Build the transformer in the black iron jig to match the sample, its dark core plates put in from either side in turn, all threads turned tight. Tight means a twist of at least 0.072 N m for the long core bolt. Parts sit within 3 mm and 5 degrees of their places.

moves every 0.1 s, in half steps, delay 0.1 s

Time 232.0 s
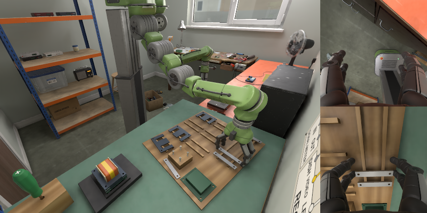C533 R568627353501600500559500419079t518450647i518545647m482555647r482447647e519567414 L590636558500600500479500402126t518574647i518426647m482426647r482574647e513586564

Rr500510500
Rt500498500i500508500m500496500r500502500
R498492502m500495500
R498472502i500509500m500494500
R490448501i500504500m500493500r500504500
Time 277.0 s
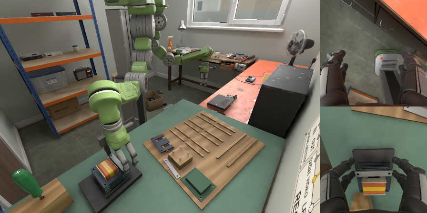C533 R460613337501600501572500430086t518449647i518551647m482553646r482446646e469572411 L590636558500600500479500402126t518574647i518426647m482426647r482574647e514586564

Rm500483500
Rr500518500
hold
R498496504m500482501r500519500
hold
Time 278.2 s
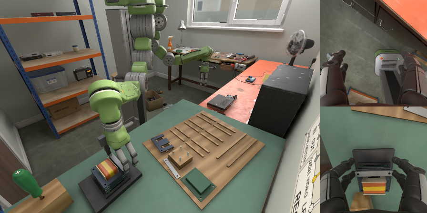C533 R460613338500600500572500430086t518449647i518551647m482553647r482447646e469572411 L590636558500600500479500402126t518574647i518426647m482426647r482574647e514586564

R494508497
Rm500478499r500523500
Rr500524499
hold
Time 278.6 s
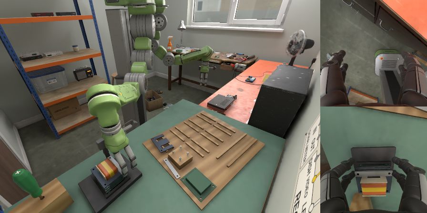C533 R459615336500600501572500430086t518449647i518551647m482553647r482446646e468572410 L590636558500600500479500402126t518574647i518426647m482426647r482574647e514586564

Rm500477499
Rr500525499
Rt500493500i500507500m500484501r500518501
Rt500488500i500512500m500490502r500512503
Rm500492502r500510503
Rm500494502r500509502
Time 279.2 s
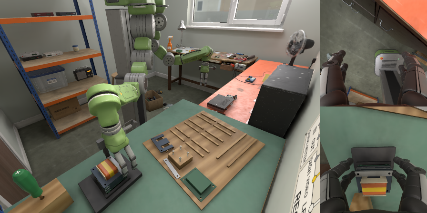C533 R459615336500600500572500430099t518442647i518557647m482553647r482446647e468572410 L590636558500600500479500402126t518574647i518426647m482426647r482574647e514586564

Rm500495502r500507502
Rm500497501r500505501
Rm500498501r500503501
Rm500500501r500502500
Rm500502500r500500501
Rm500503500r500499500
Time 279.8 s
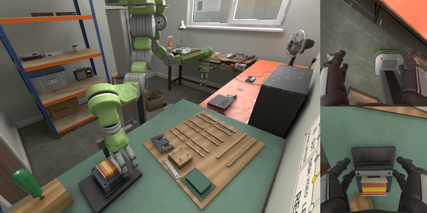C533 R459615336500600500572500430109t518437647i518562647m482555649r482445649e468572410 L590636558500600500479500402126t518574647i518426647m482426647r482574647e514586564

R500484502m500505498r500498499
R500458502498498498500m500506498r500497499
R505450509498482498500m500505498r500494498
R516464522500456500500
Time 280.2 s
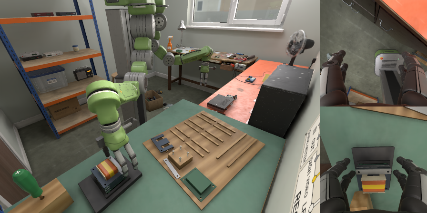C533 R459611336501600500572500431109t518437647i518562647m482560648r482443648e468571410 L590636558500600500479500402126t518574647i518426647m482426647r482574647e514586564

R527482531502436500500r500496499
R531496531502428500500
R531504531500424500500
R531506531500424500500r500499500
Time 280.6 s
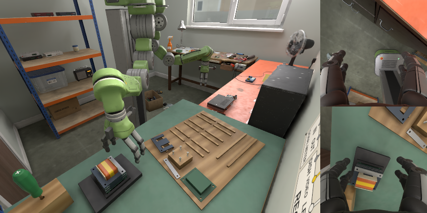C533 R464606341500600500594500466109t518437647i518562647m482563647r482438647e471568414 L590636559500600500479500402126t518574647i518426647m482426647r482574647e514586564

R531504531502424500500
R531506533502426500500
R531506533500426500500
R531504533500426500500
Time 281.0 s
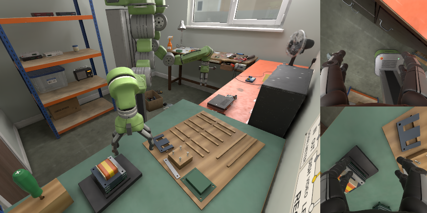C533 R471608348500600500597500523109t518437647i518562647m482563647r482437647e474569421 L590636558500600500479500402126t518574647i518426647m482426647r482574647e514586564

R531504533502424500500
R531506531502424500500
R531506531500426498500
R529506533500426498500
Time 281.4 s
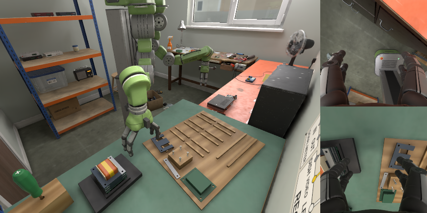C533 R479609354499600500570500572109t518437647i518562647m482563647r482437647e477569428 L590636558500600500479500402126t518574647i518426647m482426647r482574647e514586564

R531504533500426500500
R531504533500424500500
R531506531502424500500
R531506531502426500500
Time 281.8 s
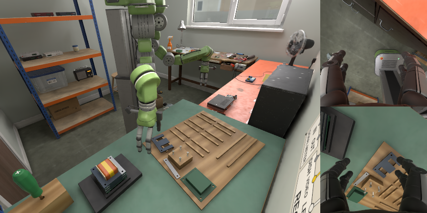C533 R486611361500600500521500598109t518437647i518562647m482563647r482437647e479568435 L590636558500600500479500402126t518574647i518426647m482426647r482574647e514586564

R529506531500428500500
R527508531500430500500
R524518524500444498500
R515536515500466498500
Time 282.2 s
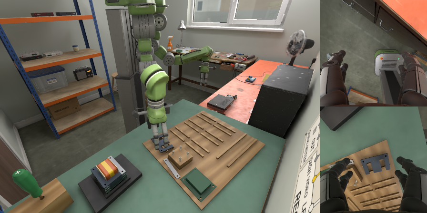C533 R492613367499600500467500594109t518437647i518562647m482563647r482437647e480568441 L590636558500600500479500402126t518574647i518426647m482426647r482574647e514586564

R505536509500484500500
R500518504
hold
hold
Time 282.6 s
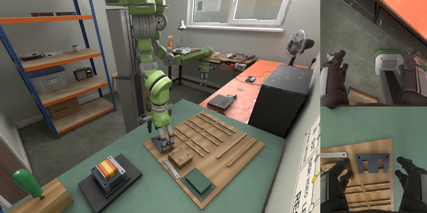C533 R495619369499600500451500587109t518437647i518562647m482563647r482437647e481570444 L590636559500600500479500402126t518574647i518426647m482426647r482574647e514586564

hold
Rt500505500i500496500m500495500r500504500
hold
Rr500504500
Ri500497501m500496501r500504501
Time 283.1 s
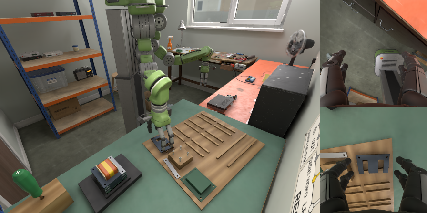C533 R495619369499600500452500587103t518441647i518560647m482559646r482440647e481570444 L590636559500600500479500402126t518574647i518426647m482426647r482574647e514586564

Rt500504500i500492501m500491501r500508501
Rt500501500i500499500m500500499r500501500
Rt500501500i500497500m500497500r500504500
Rt500499500i500503499m500504500r500497499
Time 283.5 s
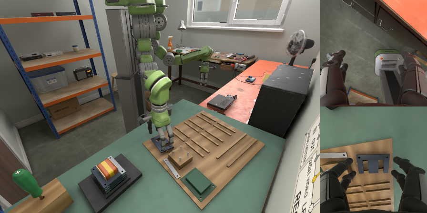C533 R495619369499600500452500587095t518444647i518555648m482554647r482445647e481570444 L590636559500600500479500402126t518574647i518426647m482426647r482574647e514586564

R498508500m500503500
R496526500500500498500
R496534500
R496530500
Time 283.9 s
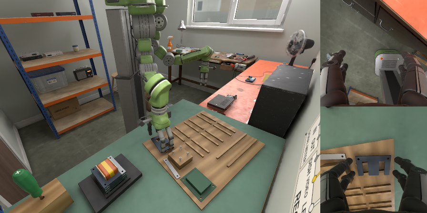C533 R494623369500600500451500587098t518443647i518557647m482557647r482443647e480573443 L590636559500600500479500402126t518574647i518426647m482426647r482574647e514586564

R496518504
R493506509
R493500511
hold
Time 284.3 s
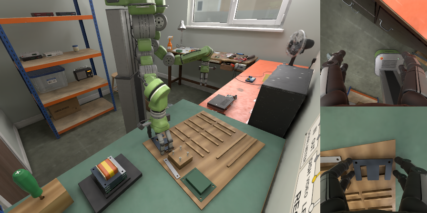C533 R493626369500600500452500587098t518443647i518557647m482557647r482443647e480574444 L590636558500600500479500402126t518574647i518426647m482426647r482574647e514586564

R500500502
R500504500
R500506498
hold
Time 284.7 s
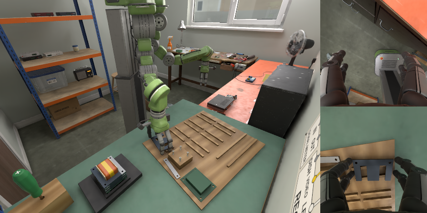C533 R493627370500600500452500587098t518443647i518557647m482557647r482442647e480574445 L590636559500600500479500402126t518574647i518426647m482426647r482574647e514586564

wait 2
Rt500506500i500496500m500495500r500505500
hold
R498498502i500495500m500495500r500505500
Rt500501500i500497501
Rt500504500i500491501m500491501r500509501
Rt500508500i500487501m500487501r500514501
hold
Rr500513501
R498486500500502500500
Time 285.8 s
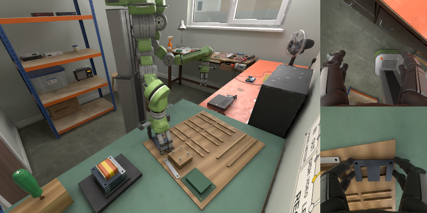C533 R494627369500600500452500587091t518446647i518554647m482554647r482446647e480574445 L590636559500600500479500402126t518574647i518426647m482426647r482574647e514586564

R496468500500508500500
R489462493500526500500
R479470484500550500500
R474480478500566500500
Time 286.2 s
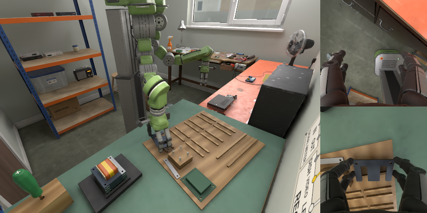C533 R493622369500600500460500591091t518447647i518554647m482554647r482446647e480573444 L590636558500600500479500402126t518574647i518426647m482426647r482574647e514586564

R472484475500572500500
R472484475500572500500
R470482475500572500500
R470482475500574500500
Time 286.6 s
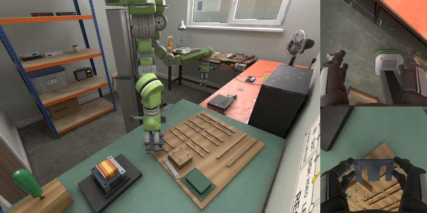C533 R487619363500600500510500599091t518447647i518554647m482554647r482446647e479572438 L590636558500600500479500402126t518574647i518426647m482426647r482574647e514586564

R472484477500574500500
R472484477500572500500
R470484475500572500500
R470484475500574502500
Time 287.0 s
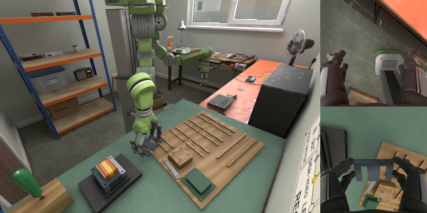C533 R481616358500600501561499579091t518447647i518554647m482554647r482446647e477572432 L590636558500600500479500402126t518574647i518426647m482426647r482574647e514586564

R472484477500574502500
R470482477498574500500
R470482475498572500500
R470482475500572500500e488484473 Le500502500
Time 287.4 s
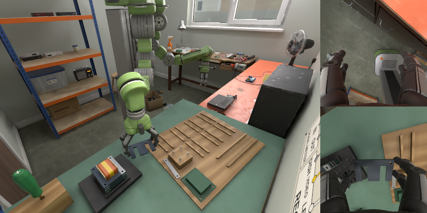C533 R475613352500600501594499535091t518447647i518554647m482554647r482446647e475572426 L590636558500600500479500402126t518574647i518426647m482426647r482574647e514586564

R472484477500574500500e490484473
R472484477498574500500e488488475
R472484477498574502500e488486475
R472484477498572502500
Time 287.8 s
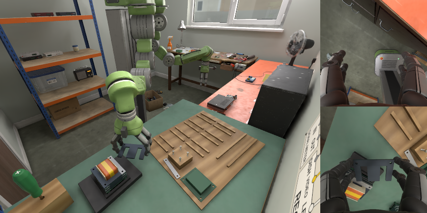C533 R469610346501600501598499480091t518447647i518554647m482554647r482446647e473569420 L590636558500600500479500402126t518574647i518426647m482426647r482574647e514587564

R472486477498568500500
R477502484498554500500
R485522491498534500500
R492530497500516500500
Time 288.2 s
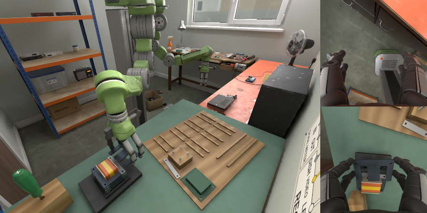C533 R463609341500600500577500436091t518447647i518554647m482554647r482446647e470568415 L590636558500600500479500402126t518574647i518426647m482426647r482574647e514587564

hold
hold
R500496504498500500500
hold
